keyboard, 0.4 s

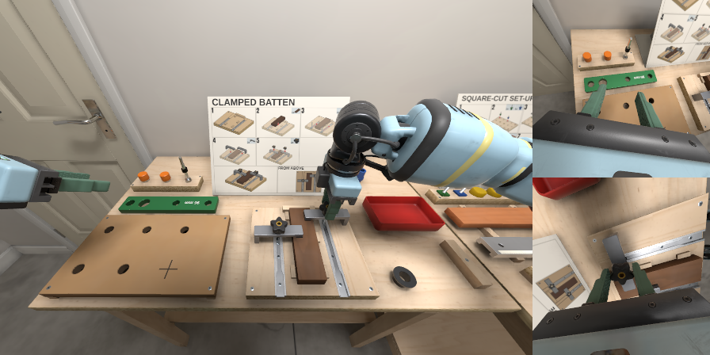R 152 336 285, 0 100 0, -9 0 -100, 39. L -346 232 262, 26 70 66, 93 0 -37, 52. Base. Head 0 40. Camera 420, 0 64 77, 100 0 0

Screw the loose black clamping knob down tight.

R> z12
